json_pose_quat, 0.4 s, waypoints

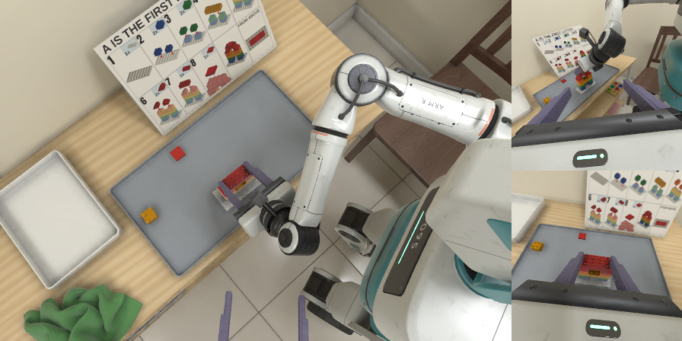R 493 21 132, 72 -27 -64, -35 -94 0, 64. L 303 221 243, 41 -82 -41, -89 -46 2, 128. Camera 357 168 1029, 11 -20 -97, -86 -50 0
{"right": {"position": [0.493, 0.021, 0.132], "rotation": [0.075, 0.892, -0.162, 0.416], "gripper": 0.064}, "left": {"position": [0.303, 0.221, 0.243], "rotation": [0.293, 0.719, -0.431, 0.460], "gripper": 0.128}}

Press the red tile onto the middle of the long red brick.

{"right": {"gripper": 0.078}}
